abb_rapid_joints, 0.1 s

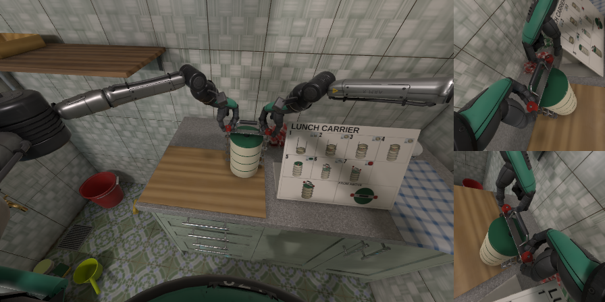R joints 106 34 -118 88 -85 36 -165, 566 -73 1141, 0 0 -100, 78 63 0, 30, tips 15 25 124, 24 69 125, 6 69 125, -10 40 66, -21 39 60. L joints 83 39 -86 85 83 -52 4, 567 78 1142, -1 -1 -100, -73 68 0, 18, tips 15 -30 124, 23 -62 126, 6 -64 125, -11 -43 56, -22 -42 51. Torso joints 443. Base. Head 8 45. Camera 82 11 1505, 70 10 -71, 14 -99 0
T_ROB_R: MoveAbsJ [106.2,34.2,-117.7,87.6,-84.7,36.3,-165.4], vmax, fine, tool0;
T_ROB_R: g_MoveTo 29.9;
T_ROB_R: Set_thumb [15.3,24.5,124.5];
T_ROB_R: Set_index [23.7,69.4,125.1];
T_ROB_R: Set_middle [6.3,69.4,125.0];
T_ROB_R: Set_ring [-9.8,40.1,65.9];
T_ROB_R: Set_little [-21.5,38.7,59.6];
T_ROB_L: MoveAbsJ [83.4,38.6,-85.9,85.5,83.0,-52.5,4.4], vmax, fine, tool0;
T_ROB_L: g_MoveTo 17.9;
T_ROB_L: Set_thumb [14.7,-30.1,124.2];
T_ROB_L: Set_index [23.5,-62.2,125.7];
T_ROB_L: Set_middle [6.5,-63.8,125.1];
T_ROB_L: Set_ring [-10.5,-43.2,55.8];
T_ROB_L: Set_little [-21.9,-41.8,51.0];
Set_torso [443.4];
Set_base [0.0,0.0,0.0];
Set_head [8.1,44.9];

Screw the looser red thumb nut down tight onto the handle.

T_ROB_R: MoveAbsJ [106.2,34.1,-117.7,87.4,-84.6,36.4,-165.6], vmax, fine, tool0;
T_ROB_R: g_MoveTo 30.0;
T_ROB_R: Set_thumb [15.5,24.3,124.5];
T_ROB_R: Set_index [23.7,68.9,125.0];
T_ROB_R: Set_middle [6.2,69.4,125.0];
T_ROB_R: Set_ring [-9.8,40.2,65.9];
T_ROB_R: Set_little [-21.3,38.7,59.7];
T_ROB_L: MoveAbsJ [83.4,38.7,-85.9,85.5,83.1,-52.5,4.3], vmax, fine, tool0;
T_ROB_L: g_MoveTo 2.7;
T_ROB_L: Set_thumb [14.1,-40.3,121.2];
T_ROB_L: Set_index [22.1,-53.5,123.0];
T_ROB_L: Set_middle [6.3,-58.9,123.3];
T_ROB_L: Set_ring [-10.8,-43.6,55.5];
T_ROB_L: Set_little [-21.5,-41.8,51.0];
